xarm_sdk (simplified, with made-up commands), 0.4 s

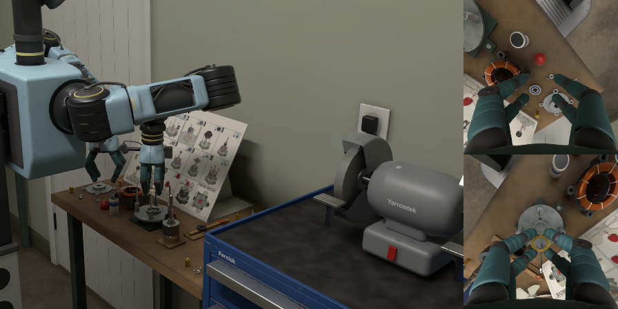R 355 -45 100, 0 0 -100, 71 71 0, 10, tips 19 -13 131, 19 13 131, -19 13 131, -19 -14 131. L 316 139 91, 0 0 -100, -71 71 0, 38, tips 19 27 131, 19 -27 131, -19 -27 131, -19 27 131. Base. Camera -509 -1252 705, 66 68 -32, 73 -68 3
right.set_servo_cartesian([354.7, -45.5, 100.0, 179.8, -0.1, 135.1])
right.set_gripper_position(76)
right.move_thumb(18.5, -13.5, 130.9)
right.move_index(18.6, 12.7, 130.8)
right.move_middle(-18.6, 13.2, 130.7)
right.move_ring(-18.6, -13.6, 130.8)
left.set_servo_cartesian([316.3, 138.5, 90.8, -179.9, 0.1, -134.9])
left.set_gripper_position(290)
left.move_thumb(18.6, 27.1, 131.2)
left.move_index(18.6, -27.2, 131.3)
left.move_middle(-18.6, -27.2, 131.3)
left.move_ring(-18.6, 26.9, 131.2)
base.move(0.0, 0.0, 0.0)

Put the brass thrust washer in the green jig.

right.set_servo_cartesian([354.9, -45.3, 53.1, 179.7, -0.1, 135.1])
right.set_gripper_position(66)
right.move_thumb(18.5, -13.3, 130.8)
right.move_index(18.6, 11.5, 129.9)
right.move_middle(-18.6, 11.9, 129.9)
right.move_ring(-18.6, -11.8, 129.8)
left.set_servo_cartesian([316.3, 138.4, 90.7, -180.0, 0.1, -135.0])
left.set_gripper_position(288)
left.move_thumb(18.6, 26.6, 130.5)
left.move_index(18.6, -26.8, 130.5)
left.move_middle(-18.6, -26.8, 130.6)
left.move_ring(-18.6, 27.0, 130.6)
base.move(0.0, 0.1, 0.0)
